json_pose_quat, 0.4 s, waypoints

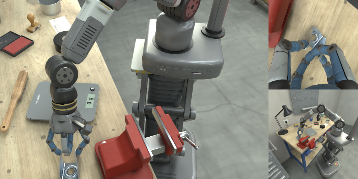R 474 -259 969, 38 5 -93, 14 -99 1, 35, tips 0 -23 122, 4 0 114, 0 25 122, -4 0 114. Camera 847 -53 1631, -68 -7 -73, -12 99 2
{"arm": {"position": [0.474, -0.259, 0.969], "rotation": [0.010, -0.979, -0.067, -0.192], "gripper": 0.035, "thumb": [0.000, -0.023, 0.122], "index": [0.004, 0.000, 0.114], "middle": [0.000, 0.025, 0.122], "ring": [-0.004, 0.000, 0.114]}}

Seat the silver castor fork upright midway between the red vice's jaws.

{"arm": {"position": [0.471, -0.255, 0.991], "rotation": [0.011, -0.979, -0.071, -0.192], "gripper": 0.020, "thumb": [0.000, 0.005, 0.105], "index": [-0.012, 0.000, 0.101], "middle": [0.000, -0.016, 0.094], "ring": [0.012, 0.000, 0.101]}}
